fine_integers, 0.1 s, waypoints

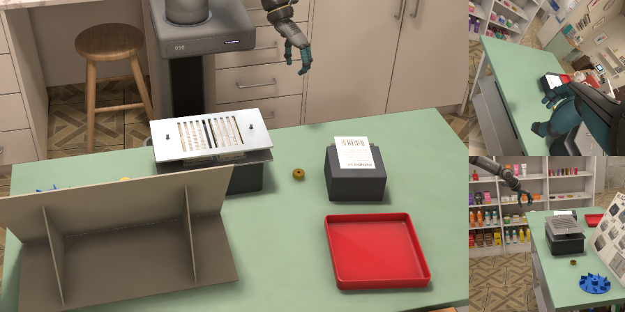R 525 199 947, 0 0 -100, 92 39 0, 38, tips 12 14 104, 20 64 105, 5 64 105. Base. Camera 1781 -230 1748, -75 16 -64, 22 98 0
52497,19864,94706,17340,26163,18,3750,1248,1427,10415,1992,6432,10507,503,6443,10539,0,0,0

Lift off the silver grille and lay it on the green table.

53201,20536,94311,21080,25472,2761,3765,1268,1433,10418,1991,6346,10502,497,6412,10532,-51,13,0
